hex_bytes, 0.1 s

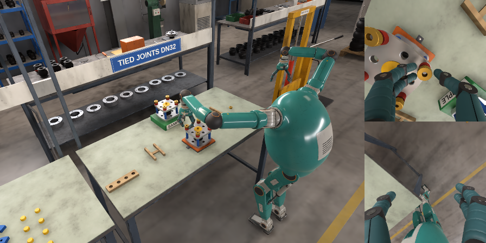R 751 891 1823, 1 100 0, 100 -1 -3, 121, tips 0 -70 145, 12 68 146, -12 68 147. L -18 971 1348, 0 100 0, -96 0 27, 33, tips 0 26 145, 12 -25 146, -12 -24 147. Base. Camera 1111, -3 57 82, 100 5 0

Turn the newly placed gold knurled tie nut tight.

8008008008008008000BB8008008008008008008008008008057FD7FE7F8804542BBE800800800800800800800800800800800800
